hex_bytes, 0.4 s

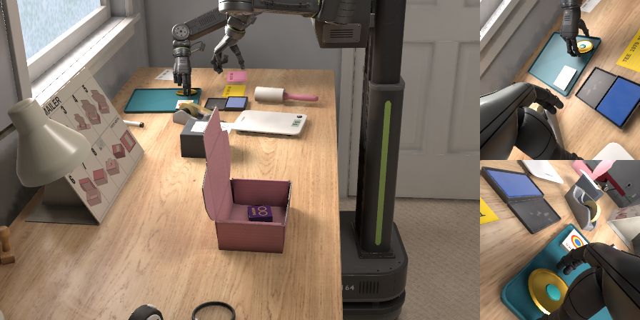R -210 818 2350, -1 100 0, 8 0 -100, 68, tips 13 -2 104, 20 78 105, 5 79 105, -8 34 55, -18 33 50. L -45 672 2131, 23 97 -9, 90 -24 -35, 68, tips 12 1 104, 20 -79 105, 5 -80 105, -8 -34 55, -18 -33 50. Base. Camera 1590, -1 43 90, 100 2 0

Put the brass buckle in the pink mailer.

8058318448008008005427FA80E8048008008008008008008008008008008008008098007FE80080080029D800800800800800800800800800800800800800800800800800800
